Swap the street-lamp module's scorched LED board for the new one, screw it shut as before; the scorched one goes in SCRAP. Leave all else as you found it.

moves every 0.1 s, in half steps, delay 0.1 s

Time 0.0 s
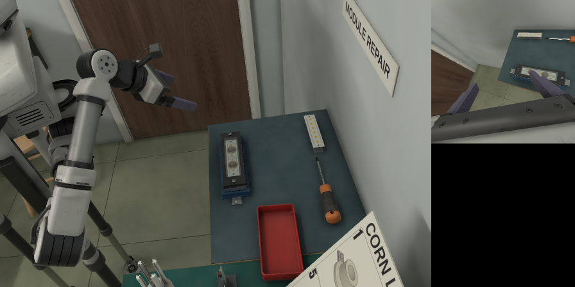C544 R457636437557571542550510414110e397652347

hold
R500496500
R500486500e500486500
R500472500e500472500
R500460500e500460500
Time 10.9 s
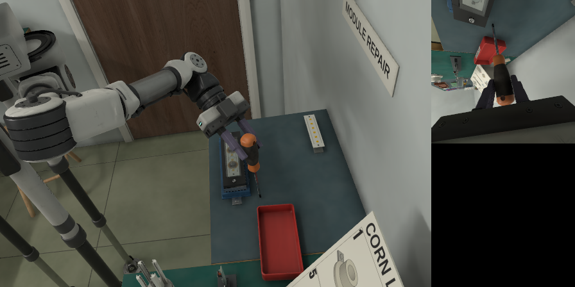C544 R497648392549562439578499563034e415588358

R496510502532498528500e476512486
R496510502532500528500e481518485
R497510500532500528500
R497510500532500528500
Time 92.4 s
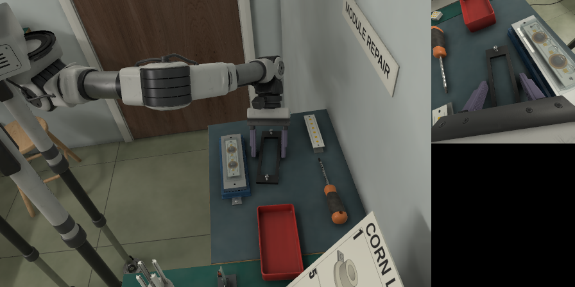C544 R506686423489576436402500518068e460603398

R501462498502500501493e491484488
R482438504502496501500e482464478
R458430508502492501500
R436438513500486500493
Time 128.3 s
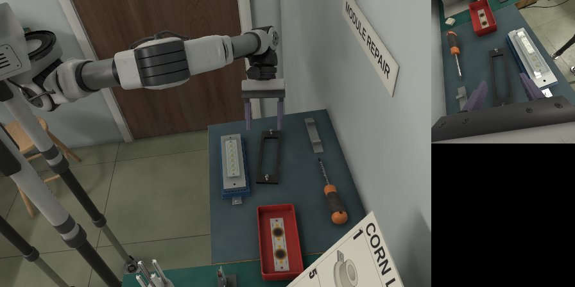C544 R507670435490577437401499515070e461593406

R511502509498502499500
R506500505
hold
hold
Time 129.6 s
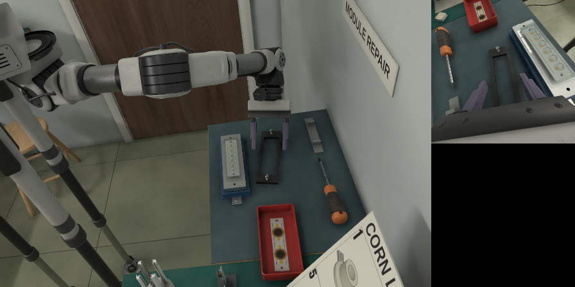C544 R507682425489577437401500517070e460598401

R498514493
R500506497
hold
hold
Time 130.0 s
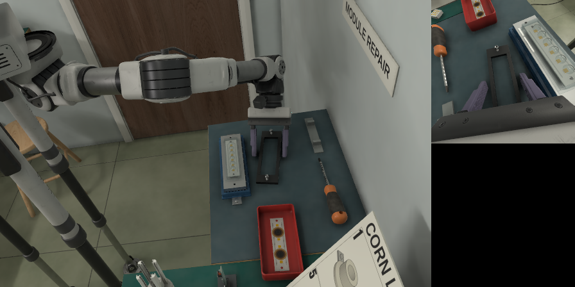C544 R507686423489577437401499517070e460600400

R500500500500500500493
hold
hold
R500500500500500500493
hold
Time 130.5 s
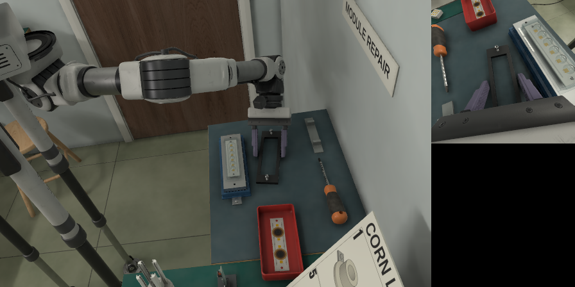C544 R507686423489577437401499517058e460600400

R500500500500500500493
hold
hold
hold
R500500500500500500493
R500500500500500500504
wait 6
R503498502
R505494504
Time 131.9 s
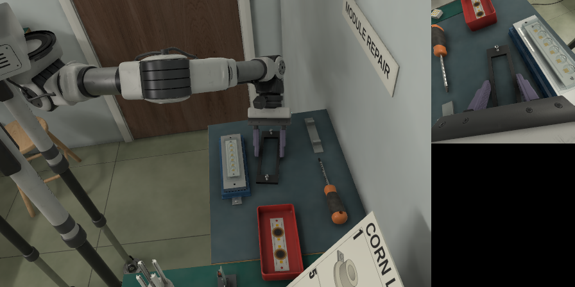C544 R507686423489577437401500517055e460600400

R506490505
R508486503
R508482503
R505476504
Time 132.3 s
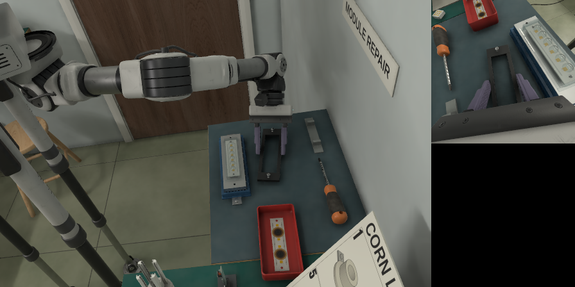C544 R508683424489577437401499517055e460599401

R500464500
R492450497
R478440493500496500500
R460444489500490500500
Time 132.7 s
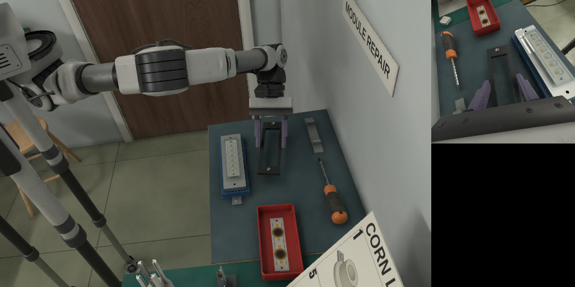C544 R508675424489577437401500516055e457592399

R440464483500484500500
R428486482502482501500
R426502480502484501500
R431510481500486500500
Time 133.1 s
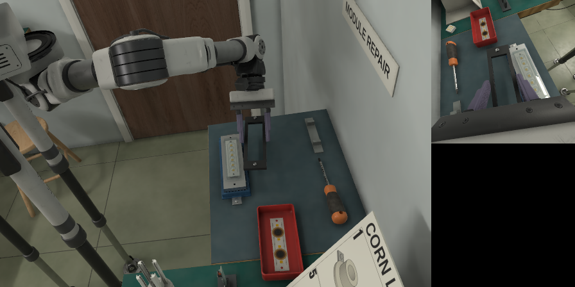C544 R494669420497577436400500504055e449583390

R446514485500490500500e476496469
R462514490500494500500e487516472
R477512494499496502500e494526475
R485508496e496524482
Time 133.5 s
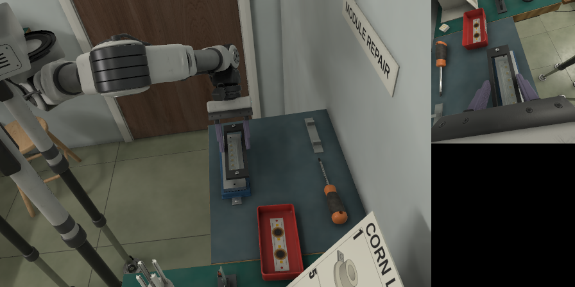C544 R484672417502577436400500497055e445584384

R493504499
hold
R500500500
hold
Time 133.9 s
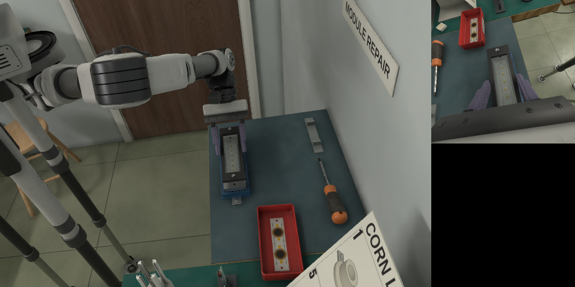C544 R483672417502576436400500497055e445586383

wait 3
R500504500
R500510500
R500512500
R500510500501498498500
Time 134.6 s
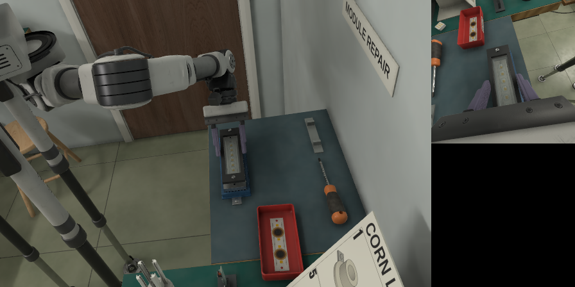C544 R483674417502576436400500497055e446587383

R498506499
R498504499
hold
R500502500
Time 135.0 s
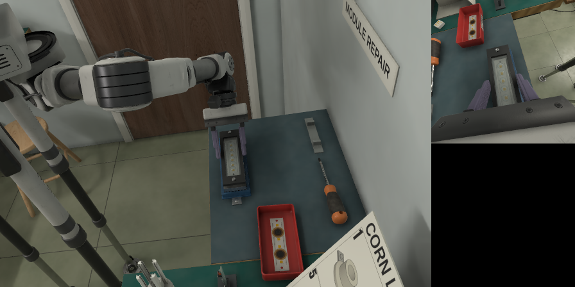C544 R483675416503577436400500496055e446588382

R499504502
R499506502
R500504500
hold
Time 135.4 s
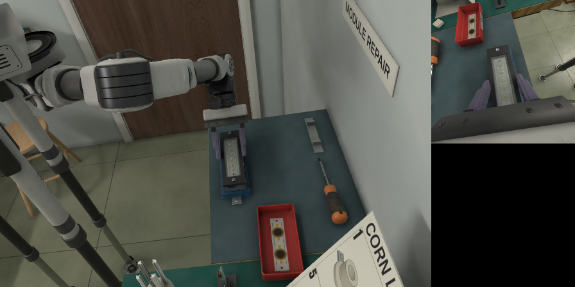C544 R482676417503577436400500496055e446588382

hold
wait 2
R500502500
R500504500
R500504500
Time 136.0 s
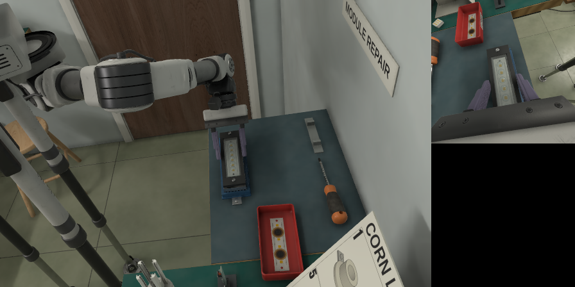C544 R482677416503577436400500496055e446589383

R500504500
hold
R500502500
hold
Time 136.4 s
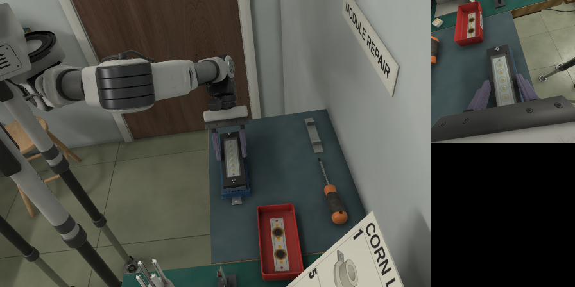C544 R482677416503577436400500496055e446589383

R502502501
hold
hold
R500502500500500500514
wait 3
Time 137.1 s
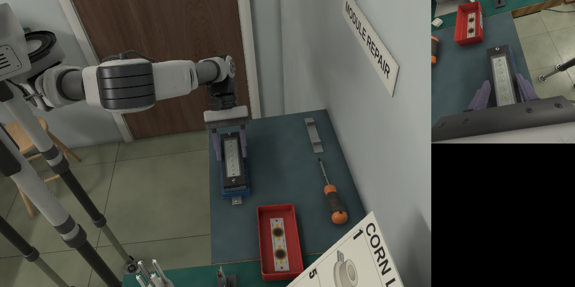C544 R483677417502576436400500496055e447589383

hold
hold
hold
R500492500
R499482504
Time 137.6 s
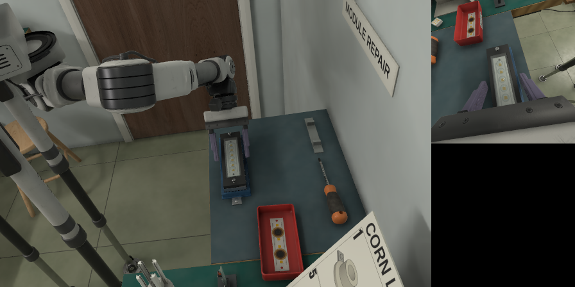C544 R483678417503577436400500496069e446589383

R500462526
R501446547
R500448551500502500500
R499460540
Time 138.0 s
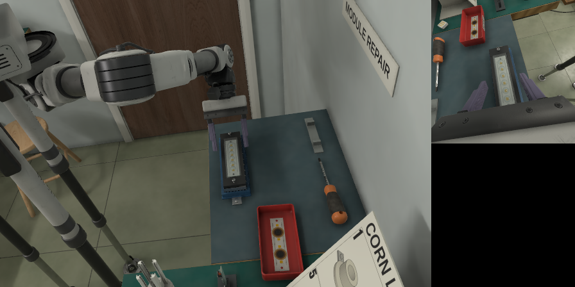C544 R482669423503577436400500496069e448584387

R501472528
R500482520
R499488514
R500490510
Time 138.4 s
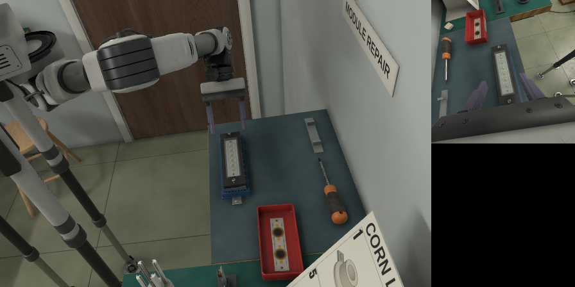C544 R482663429502577436400500497069e449582390

hold
hold
hold
hold
hold
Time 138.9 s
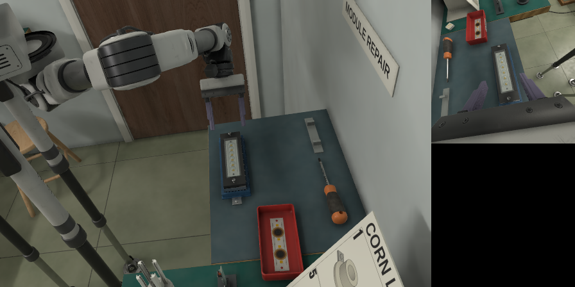C544 R482662430502577436400500497069e449582391

R511502489506484512493
R524502476513468526500
R537504463518454535500
R543504458522442540500
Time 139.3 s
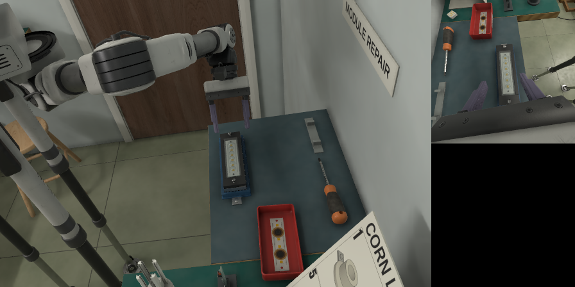C544 R486663427502581441402488481064e447582387

R547504456523436539500
R546504455523432536500
R546504455524430534500
R547504456522430533500e475530460
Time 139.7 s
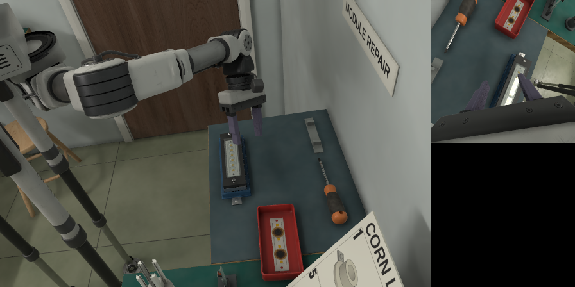C544 R497664416502591458434470431062e438586375

R547504456523428529497
R546504455523426526497
R546502455523426523500
R547502456524426519500
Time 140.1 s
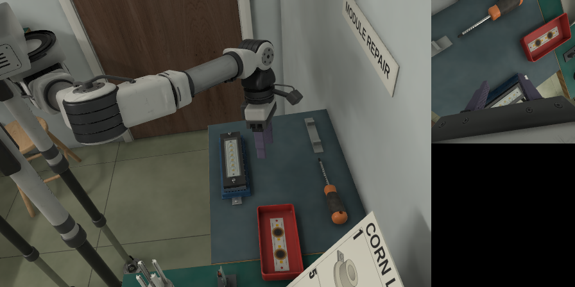C544 R507664406501597475485475404059e434593368

R546504457523424516500
R545502456521424512500
R547502456522424507500
R547502456523422506500
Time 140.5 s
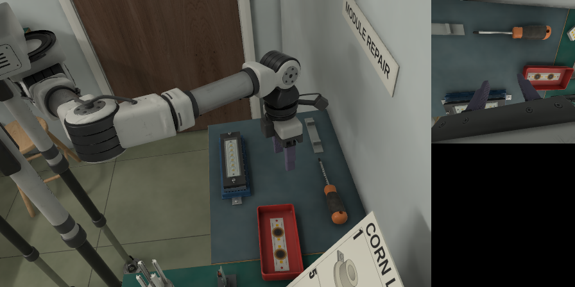C544 R516664398500599490533490406059e433598366

R547502456524422501500
R545502456524422499500
R546502455522424495500
R545502456522424492500
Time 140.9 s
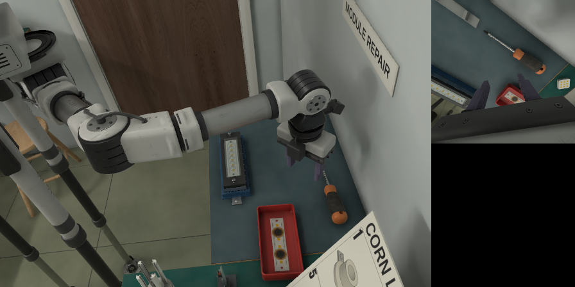C544 R527664387500600510583505445059e437608367

R544508461521428489500
R538512464520436488500
R529514472516452490500
R522514479509466492500
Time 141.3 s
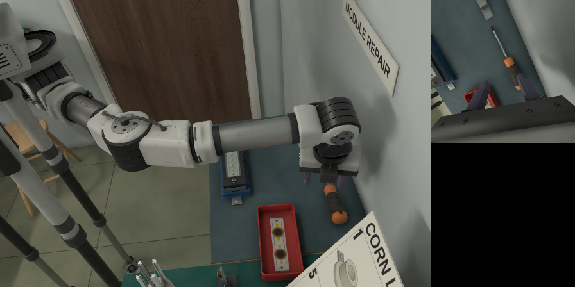C544 R535666381500597524599504484059e443613373

R514512486505476494500
R509508489504484495500
hold
hold
